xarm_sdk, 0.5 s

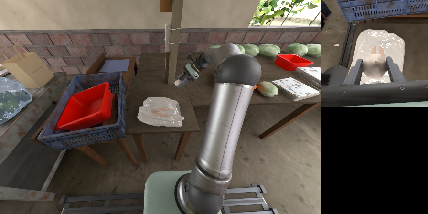R 577 12 253, -10 70 -71, 99 13 0, 46. Base. Camera 12 147 651, 67 -3 -74, -4 -100 0
arm.set_servo_cartesian([576.8, 12.2, 252.7, -179.9, -44.9, 97.7])
arm.set_gripper_position(358)
base.move(0.0, 0.0, 0.0)

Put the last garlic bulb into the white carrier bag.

arm.set_servo_cartesian([578.0, -3.5, 232.5, -179.8, -47.4, 97.1])
arm.set_gripper_position(281)
base.move(0.1, 0.0, 0.0)
